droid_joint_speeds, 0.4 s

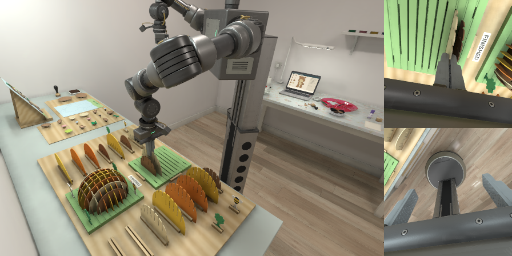R joints 120 19 -95 133 -74 24 -154, 368 -117 405, 0 0 -100, 0 -100 0, 110. L joints 85 44 -118 110 -62 -13 98, 437 318 112, 0 0 -100, 82 58 0, 1. Torso joints 915. Base. Camera 415 985 613, -19 -85 -50, -98 19 5

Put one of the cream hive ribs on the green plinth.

[0.00, 0.00, 0.00, -0.01, 0.00, 0.00, -0.01, 0.00, -0.06, -0.02, 0.00, -0.06, 0.04, -0.02, -0.04, 1.00, 0.000, 0.000, 0.000, 0.000]
